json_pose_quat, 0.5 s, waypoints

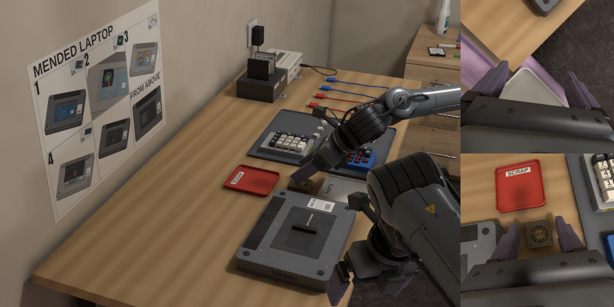R 623 -224 46, 68 0 -73, 0 -100 0, 61. L 390 231 130, 23 -27 -93, -81 -59 -3, 94. Camera 312 979 797, 33 -80 -50, -92 -38 0
{"right": {"position": [0.623, -0.224, 0.046], "rotation": [0.002, 0.930, 0.000, 0.367], "gripper": 0.061}, "left": {"position": [0.390, 0.231, 0.130], "rotation": [0.068, 0.876, -0.447, 0.167], "gripper": 0.094}}

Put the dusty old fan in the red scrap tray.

{"right": {"position": [0.623, -0.223, 0.021], "rotation": [0.003, 0.931, 0.000, 0.365]}}
